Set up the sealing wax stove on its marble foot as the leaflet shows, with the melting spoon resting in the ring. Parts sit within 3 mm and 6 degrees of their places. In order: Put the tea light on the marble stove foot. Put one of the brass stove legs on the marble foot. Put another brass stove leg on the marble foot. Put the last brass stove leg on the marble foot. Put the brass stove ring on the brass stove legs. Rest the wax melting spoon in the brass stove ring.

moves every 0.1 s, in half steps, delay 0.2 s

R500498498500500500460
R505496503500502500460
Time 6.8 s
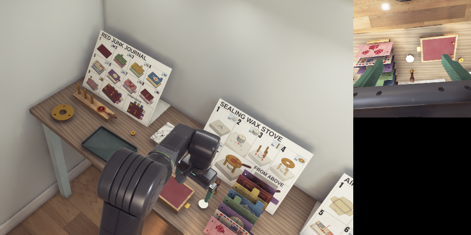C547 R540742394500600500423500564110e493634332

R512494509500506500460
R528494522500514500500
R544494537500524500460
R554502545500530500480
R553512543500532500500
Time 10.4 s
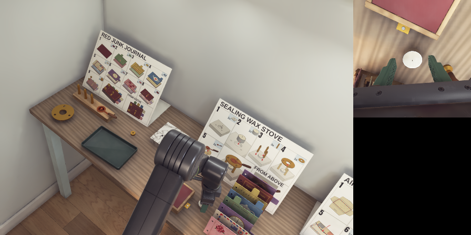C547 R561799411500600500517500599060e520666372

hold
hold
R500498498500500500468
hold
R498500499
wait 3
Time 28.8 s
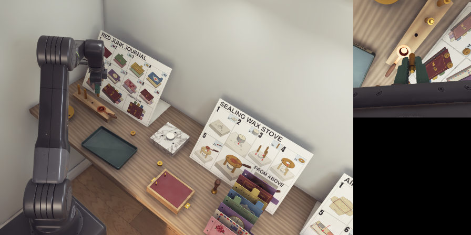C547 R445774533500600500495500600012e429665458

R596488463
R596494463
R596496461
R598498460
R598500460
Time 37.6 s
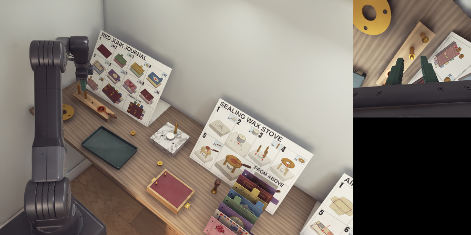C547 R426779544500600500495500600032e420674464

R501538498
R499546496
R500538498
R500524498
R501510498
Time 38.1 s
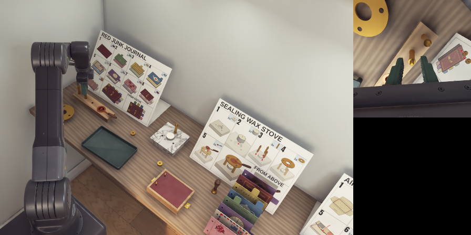C547 R426787544500600500495500600032e420678467

hold
hold
R500498498500500500468
hold
hold
hold
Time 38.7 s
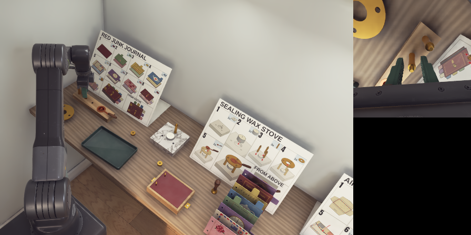C547 R426791544500600500495500600032e420680468

hold
hold
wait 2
R500486498
R501470496
R506446492
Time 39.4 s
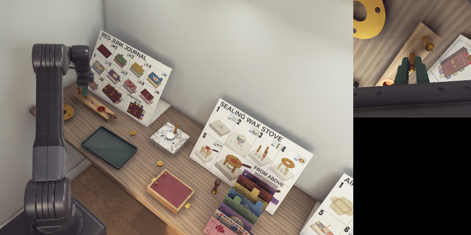C547 R426791544500600500495500600012e420680468

R518430488
R538430477
R557442464
R576456455
R586470449
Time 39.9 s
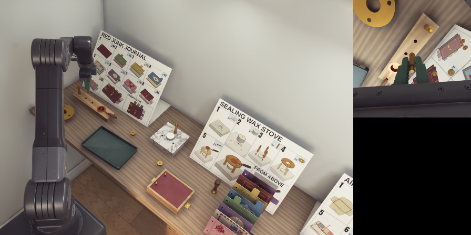C547 R432776541500600500495500600012e422671462

R590482446
R590490446
R592494445
R592498445
R591498443
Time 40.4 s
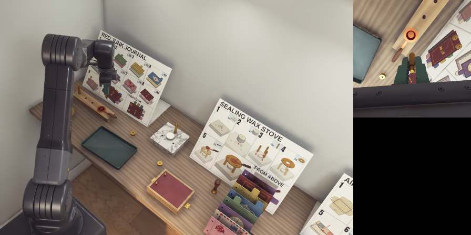C547 R456770527499600500495500600012e434660453

R591498443
R592498445
R592498445
R592498445
R592498445
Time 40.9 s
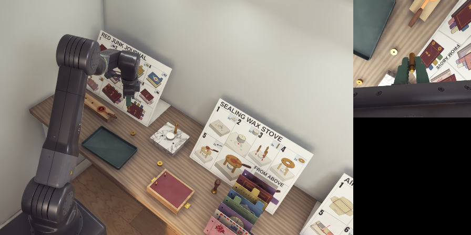C547 R482770512499600500495500600012e447656447

R592498445
R592498445
R590502446
R590506446
R590514446
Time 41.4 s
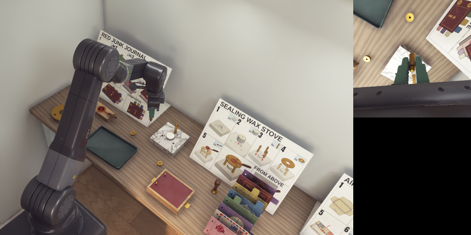C547 R505770499499600500495500600012e461654441

R585524449
R568538459
R550550470
R527544483
R507530494
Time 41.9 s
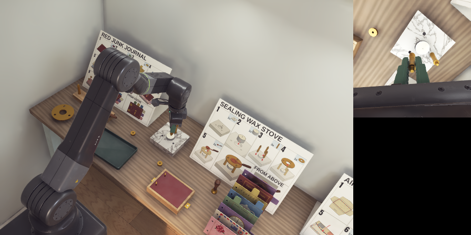C547 R530778484499600500495500600012e475659438

R500514498
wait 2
R498498499
hold
R500500498
R500504498
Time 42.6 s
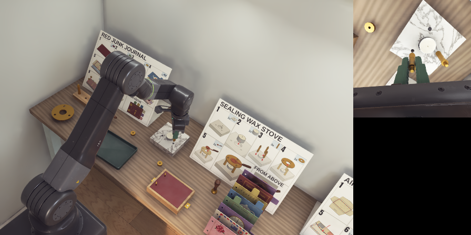C547 R532784483500600500495500600012e479663440

R498508500
R498510500
R500510498
R500510498
R498510499
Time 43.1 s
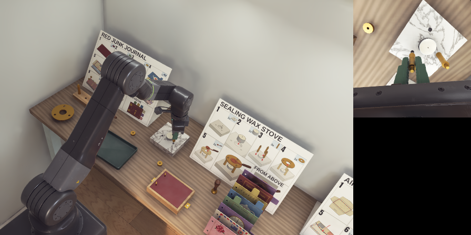C547 R532786483500600500495500600012e479664440

R498510499
R500510498
R500508500
R500508498
R498506499
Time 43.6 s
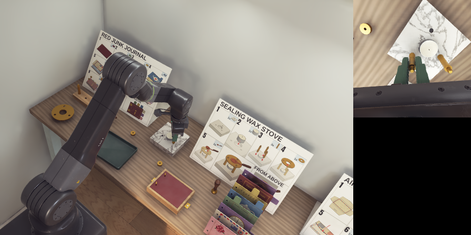C547 R532789483500600500495500600012e480665442

hold
R500500498
hold
hold
R500500498502500500516
hold
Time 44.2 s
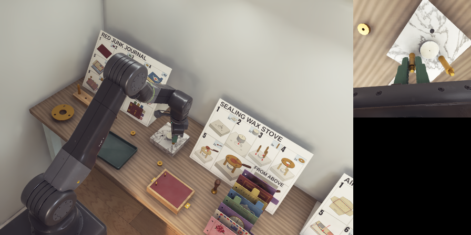C547 R532791483500600500495500600012e481666442

hold
hold
hold
hold
R498490499
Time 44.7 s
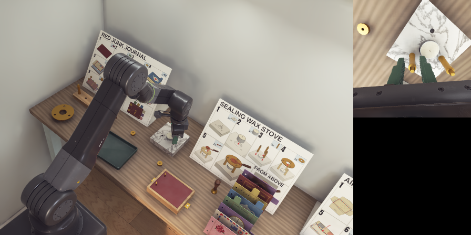C547 R532791483500600501495499600028e481666442

R498478500
R498460500
R496440501
R481434509500496498504
R459440520500490498500
R438454533500484498500
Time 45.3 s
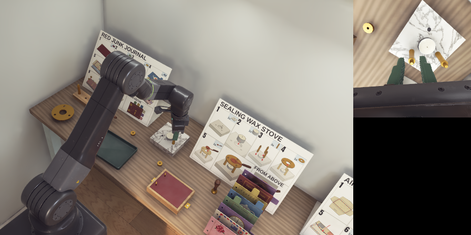C547 R532783483500600501495499600028e478662439

R424468545500480498500
R413480549499478496500
R410488552501478496500
R410494552501478498500
R411498550501476498500
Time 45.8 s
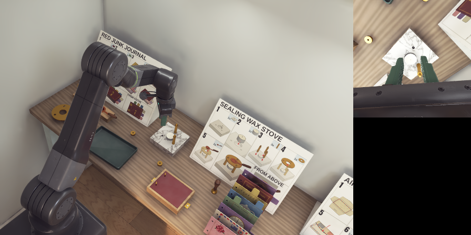C547 R515771494503600500480500598032e465655439

R412498552503476497500
R410498552503476495500
R409498550503474495500
R410498552503474497500
R412498552503474497500
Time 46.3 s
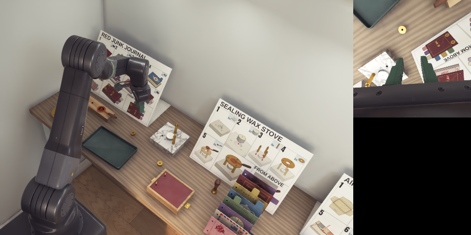C547 R490771509506600503458500591032e451654444

R412500552501474498500
R409498550503474497500
R410498552503474497500
R411498550503474497500
R412498552504474499500
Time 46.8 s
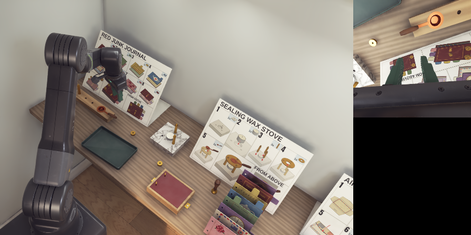C547 R464771524509599507437500577032e437656449

R412498552504476499500
R411500550503478497500
R410502552504478499500
R409506550504478499500
R416512547504482499500
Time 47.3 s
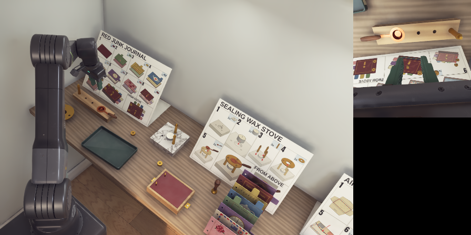C547 R439771539510599511420501560032e424662455

R428522542504484499500
R449528528502488500500
R476528512
R496518501
R501506498
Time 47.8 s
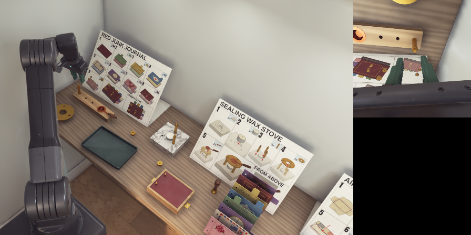C547 R418776552509599515411501546032e413673462

hold
hold
R501510496
R501524496
R501538496
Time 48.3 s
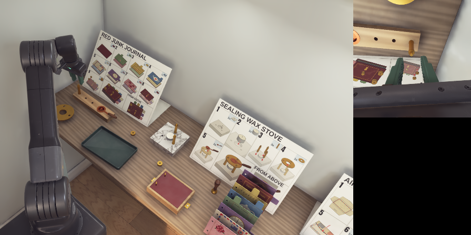C547 R418779552508598515411500546032e413674463

R500546498
R500540498
R500526498
hold
R501500498
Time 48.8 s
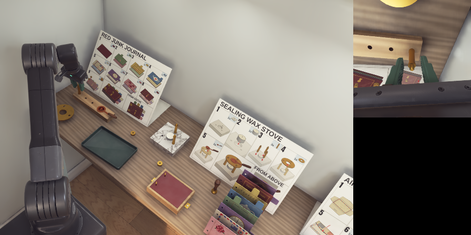C547 R418790552508599515411500546032e412679466

R501498498502500501468
hold
R500498498500500500500
R499500496
hold
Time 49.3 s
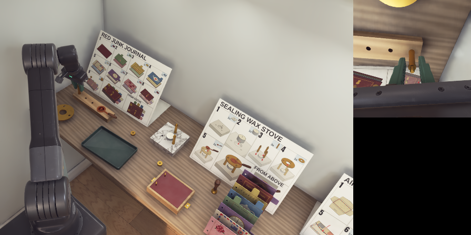C547 R418791552508598516411499546014e412680467

hold
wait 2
R500488498
R501472498
R507448494
R516432488
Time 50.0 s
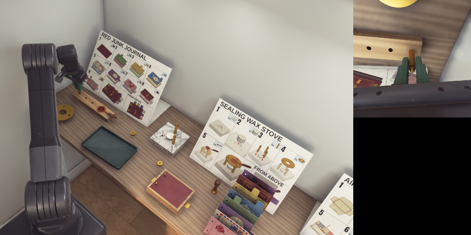C547 R418790552508598516411500546012e412679467

R534430478
R554440467
R572454456
R583468452
R588480448
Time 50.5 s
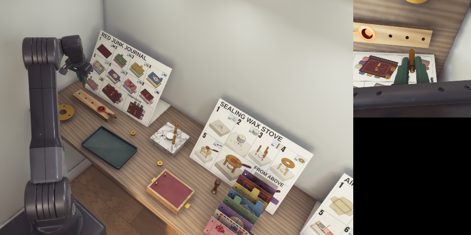C547 R427773547508598516411499546012e417668459

R588490448
R588496446
R588496446
R590498448
R590498448
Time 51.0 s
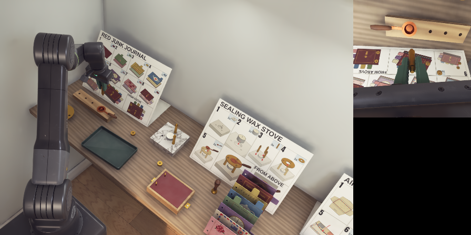C547 R451770532508598516411499546012e430658451

R588498448
R588498446
R590498446
R590498448
R588498448
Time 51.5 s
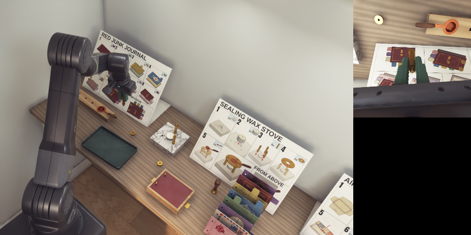C547 R476770518508598516411499546012e442653445

R588498448
R588502446
R588508446
R586516449
R583524452
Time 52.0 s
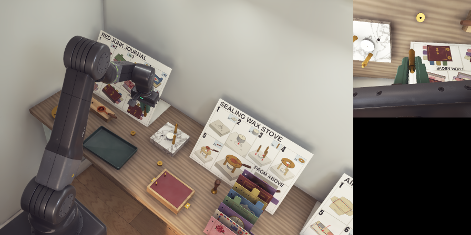C547 R501771504507598516411499546012e455651439

R567538462
R547550472
R523544484
R505528495
R498514499
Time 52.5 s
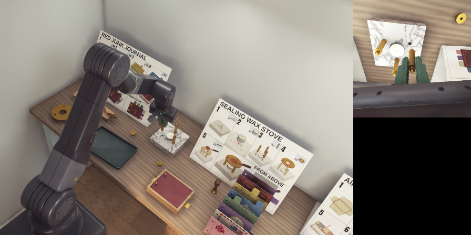C547 R519780494507598516411499546012e468656439

hold
hold
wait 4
R498498500
hold
hold
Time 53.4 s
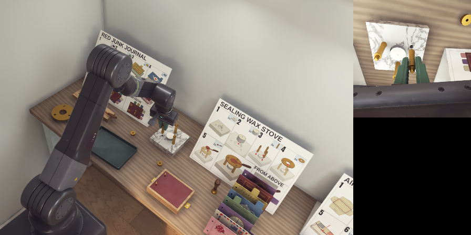C547 R520784494508598516411500546012e470658441

hold
R500500498
R500504498
R500508498
R500510498
R500510498
R500510498
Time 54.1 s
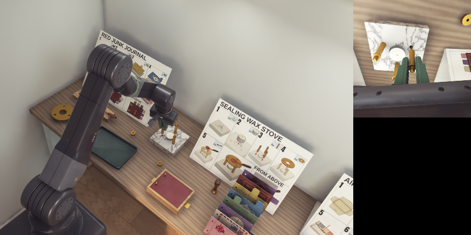C547 R520785494508598516411500546012e470659441

R500510498
R500510498
R500508498
R500508498
R500510498
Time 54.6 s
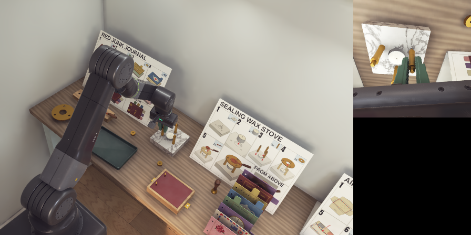C547 R520788494508598516411500546012e471661443

hold
R498502499
hold
hold
R500498498
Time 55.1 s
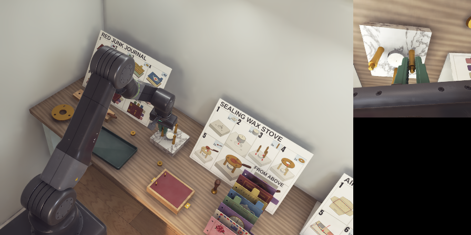C547 R520790494508598516411500546012e471662444

hold
hold
hold
R500498498500500500516
hold
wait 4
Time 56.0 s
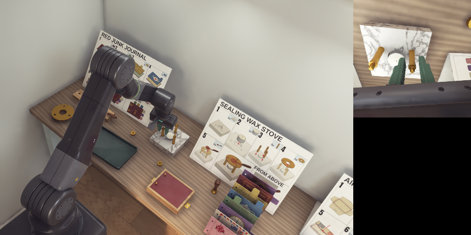C547 R520790494508598516411500546028e471662444

hold
R498486499
R498472499
R494450499
R486434501500500500540
R461438507498500500540
R431452514498500500540
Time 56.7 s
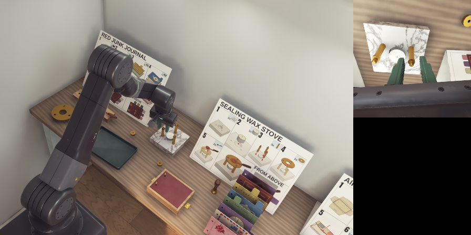C547 R519784494508598516411500546028e469658441

R410468519498500500540
R398480522497500503540
R394490523497500503540
R394496521497500503540
R392498521497500503540
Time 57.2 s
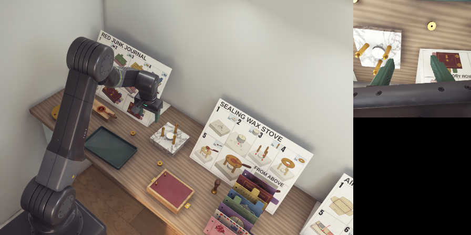C547 R500772499507599514411500546068e456650437

R392498521497500503523
R394498521495500503500
R394498523
R394498523497498503500
R394498521495498503500
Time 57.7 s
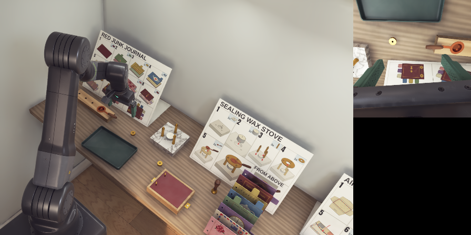C547 R470772505505599509411500547110e441649439

R394500521497500503500
R394500521497500503500
R394500521497500505500
R394502521497500505500
R396510521497500503500
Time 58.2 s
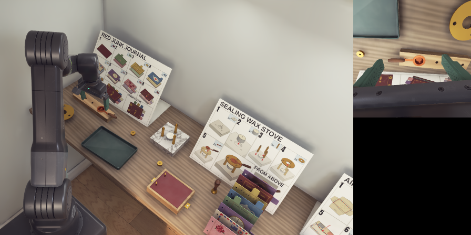C547 R443772512504600506411501546110e426651442

R398522520497500503500
R410536517497500503500
R425548514497500503500
R447562511
R468570505
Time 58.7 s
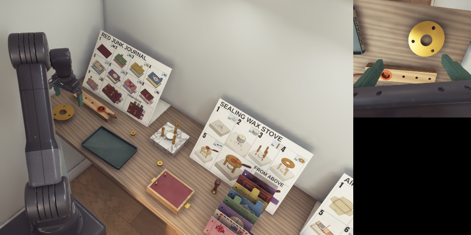C547 R412778519501600502411501546110e412657448

R486556501500500502500
R496536499
R501516498
hold
R501498498500500500500
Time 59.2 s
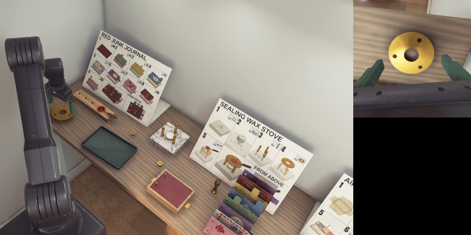C547 R404793521500600500411500546110e406667456

hold
hold
R500504498
R501514498
R501526498
R501532498
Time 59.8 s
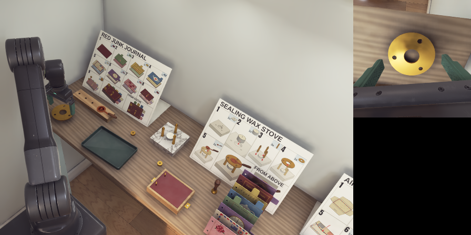C547 R404794521500600500411500546110e406668457

R500526498
R500514498
R501506498
hold
hold
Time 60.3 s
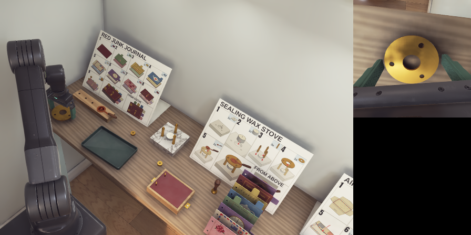C547 R404801521500600500411500546110e405672460

R500498498498500500481
hold
R500500498
hold
hold
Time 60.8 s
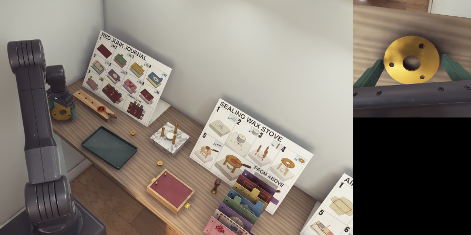C547 R404802521500600499411500546110e405673460

hold
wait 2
R501482498
R503464497
R509438496502504500500
R519416493502510500500
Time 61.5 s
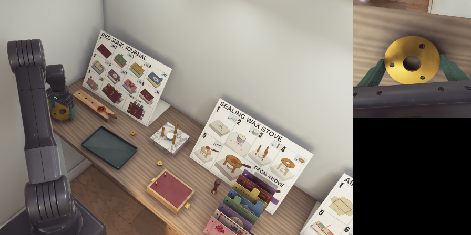C547 R404800521500600499411500546100e406672460

R537412489500512500500
R554420485498512500500
R574436482500512500500
R591452478500514500500
R601468476500516500500
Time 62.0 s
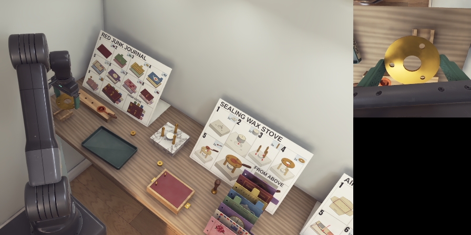C547 R412781519500600500415500553100e412659450

R605482473500516498500
R607490473500516498500
R607494475500518500500
R607498475500518500500
R607498473500518498500
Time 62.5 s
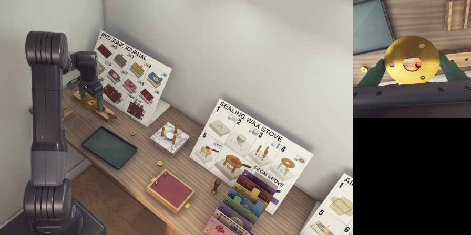C547 R442773512500600500425500567100e427652445

R607496475500518498500
R607496475500516500500
R607498475500516500500
R607498473500518498500
R607498473500518498500
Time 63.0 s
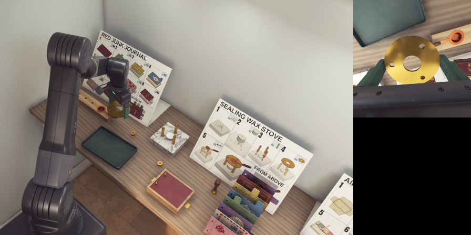C547 R472773505499600499438500578100e442652443

R607498473500516500500
R607498475500516500500
R607498475500516500500
R605502473500514498500
R603506476500514498500
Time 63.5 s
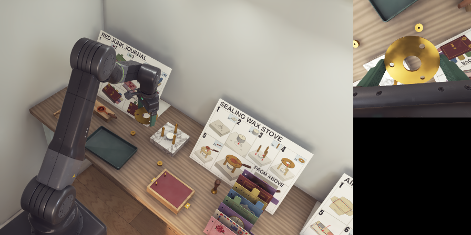C547 R502773498499600499451500587100e458655442

R593516478500512500500
R579526479500510500500
R548528487
R518524496
R500514498501500498500
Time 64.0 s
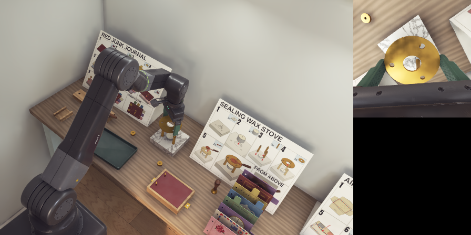C547 R528779492499600499462501592100e474662442

hold
hold
hold
R500498500
R500502500
R500506498
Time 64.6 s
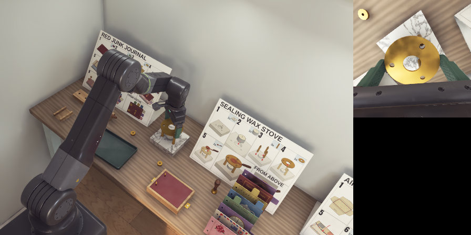C547 R528782492500600499462501592100e476664443

R500508498
R498508499
R498508499
R500508498
R500508498
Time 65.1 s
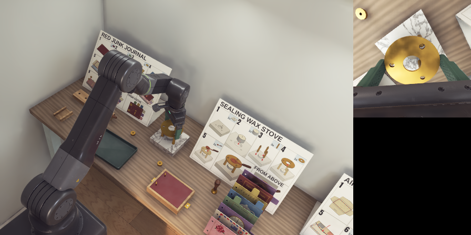C547 R529784492500600499462501592100e477665444

R500506498
R498502499
hold
hold
R500500498500500500510
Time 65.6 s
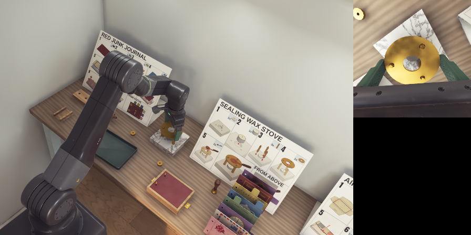C547 R529786492500600499462501592100e477666445

hold
hold
hold
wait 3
R500490500
R500478500
